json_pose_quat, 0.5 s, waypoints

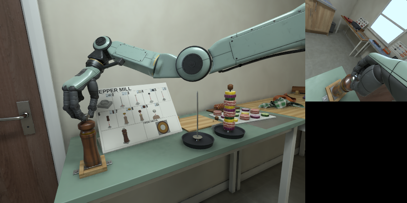R 812 134 201, 1 1 -100, 23 97 1, 13, tips 19 39 148, 32 72 149, 8 70 149, -14 52 67. Base. Camera 404 488 325, 40 -90 -19, -92 -39 -6
{"arm": {"position": [0.812, 0.134, 0.201], "rotation": [0.005, 0.118, 0.993, 0.003], "gripper": 0.013, "thumb": [0.019, 0.039, 0.148], "index": [0.032, 0.072, 0.149], "middle": [0.008, 0.070, 0.149], "ring": [-0.014, 0.052, 0.067]}, "base": [0.000, 0.000, 0.000]}

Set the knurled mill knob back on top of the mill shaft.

{"arm": {"position": [0.810, 0.133, 0.196], "rotation": [0.001, 0.115, 0.993, 0.002], "gripper": 0.000, "thumb": [0.024, 0.073, 0.134], "index": [0.027, 0.054, 0.142], "middle": [0.007, 0.057, 0.143]}}
